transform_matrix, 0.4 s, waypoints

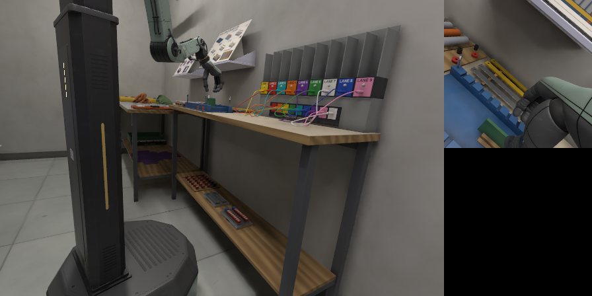R 600 218 983, 0 0 -100, 99 -13 0, 39, tips 20 27 148, 27 85 150, 5 85 150, -16 86 145. Base. Camera -312 -827 934, 69 69 -23, 72 -69 7
matrix: 0.135 0.991 0.004 0.600 0.991 -0.135 -0.002 0.218 -0.001 0.004 -1.000 0.983; gripper: 0.039; thumb: 0.020 0.027 0.148; index: 0.027 0.085 0.150; middle: 0.005 0.085 0.150; ring: -0.016 0.086 0.145
base: 0.000 0.000 0.000

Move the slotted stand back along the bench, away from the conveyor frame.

matrix: 0.136 0.991 0.005 0.601 0.991 -0.136 0.000 0.219 0.001 0.005 -1.000 0.956; thumb: 0.019 0.026 0.149; index: 0.027 0.084 0.150; ring: -0.016 0.086 0.146
